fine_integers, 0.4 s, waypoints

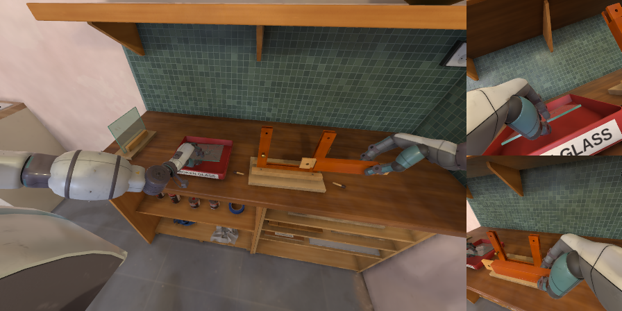R 589 -216 232, -14 55 -82, 97 24 0, 13, tips 21 42 153, 29 75 154, 6 75 154. L 594 394 44, 66 -11 -75, -75 -15 -64, 10, tips 20 -40 155, 30 -67 154, 5 -74 152. Base. Head 22 43. Camera 113 30 605, 68 27 -69, 37 -93 0
58878,-21646,23183,-16122,-20667,-5053,1298,2110,4152,15266,2903,7461,15416,562,7520,15396,59389,39438,4401,-19583,17514,-8522,1002,2011,-4041,15491,3028,-6750,15359,502,-7417,15214,0,0,0,3811,7564

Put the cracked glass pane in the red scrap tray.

58892,-21604,23187,-16045,-20658,-5138,0,2540,8760,12965,2902,4174,13820,651,5901,14592,59575,39513,3801,-20160,17808,-8280,0,2109,-4526,15394,3027,-6642,15356,500,-7117,15211,-23,30,-6,3809,7564
